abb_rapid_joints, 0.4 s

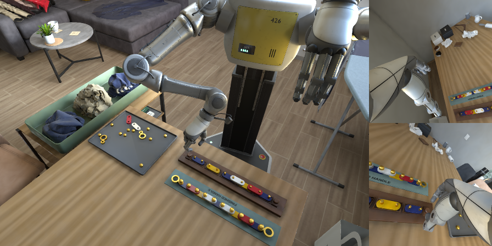R joints 58 43 -103 133 23 -105 144, 458 -147 86, 1 0 -100, 83 -55 0, 20, tips 16 26 122, 17 76 124, 7 47 80, -11 44 71. L joints 100 63 -58 123 83 -96 82, 580 129 582, 0 0 -100, -100 0 0, 104, tips 9 10 133, 25 -112 135, 6 -113 135, -11 -113 131. Torso joints 775. Base. Camera 1056 45 863, -66 -27 -71, -37 93 -1
T_ROB_R: MoveAbsJ [57.7,43.3,-102.8,132.5,22.6,-105.2,143.9], vmax, fine, tool0;
T_ROB_R: g_MoveTo 19.7;
T_ROB_R: Set_thumb [15.6,25.7,122.2];
T_ROB_R: Set_index [17.1,76.1,123.6];
T_ROB_R: Set_middle [6.8,47.1,80.0];
T_ROB_R: Set_ring [-10.6,43.7,71.4];
T_ROB_L: MoveAbsJ [99.8,62.7,-58.0,122.9,83.3,-96.4,81.5], vmax, fine, tool0;
T_ROB_L: g_MoveTo 103.7;
T_ROB_L: Set_thumb [8.8,10.0,133.1];
T_ROB_L: Set_index [24.9,-112.4,134.9];
T_ROB_L: Set_middle [6.5,-112.6,135.3];
T_ROB_L: Set_ring [-11.3,-113.2,131.3];
Set_torso [774.5];
Set_base [0.0,0.0,0.0];

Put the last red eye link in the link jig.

T_ROB_R: MoveAbsJ [53.3,57.9,-105.7,138.2,16.4,-100.8,145.6], vmax, fine, tool0;
T_ROB_R: g_MoveTo 20.2;
T_ROB_R: Set_thumb [15.7,25.3,122.2];
T_ROB_R: Set_index [17.1,76.3,123.6];
T_ROB_R: Set_middle [6.8,47.0,79.8];
T_ROB_R: Set_ring [-10.6,43.7,71.5];
T_ROB_L: MoveAbsJ [99.8,62.7,-58.1,122.9,83.3,-96.4,81.5], vmax, fine, tool0;
